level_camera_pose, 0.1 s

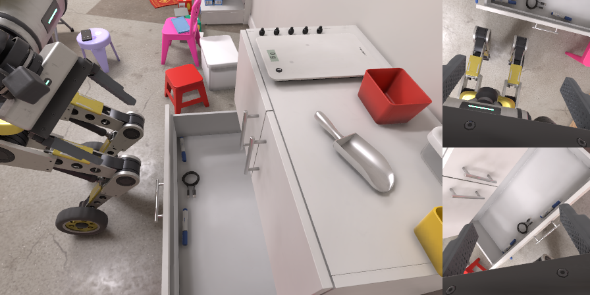R -163 302 270, 54 83 11, -38 36 -85, 95. L -184 142 632, 0 100 0, 12 0 -99, 110. Camera 942, 2 79 61, 100 -3 0
R459575318554583511462536415095 L454535408500600500512500401110

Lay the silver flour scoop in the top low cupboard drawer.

R469583313568573504453549427091
